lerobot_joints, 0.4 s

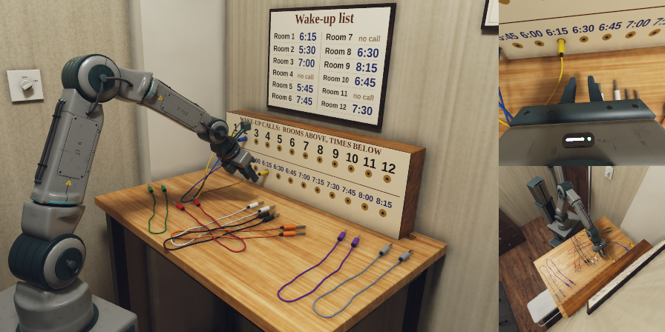R joints -5 18 -21 105 10 16 -3, 653 -145 82, 63 -21 -75, -31 -95 0, 22. Torso joints 304. Camera -378 -719 497, 83 47 -31, 49 -87 2
{"j1.pos": -4.7, "j2.pos": 18.2, "j3.pos": -20.8, "j4.pos": 105.4, "j5.pos": 9.9, "j6.pos": 16.5, "j7.pos": -3.3, "grip.pos": 20, "t1.pos": 304.4}

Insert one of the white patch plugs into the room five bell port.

{"j1.pos": 4.9, "j2.pos": 13.7, "j3.pos": -14.5, "j4.pos": 114.3, "j5.pos": 14.5, "j6.pos": 12.0, "j7.pos": -12.7, "grip.pos": 20, "t1.pos": 304.4}
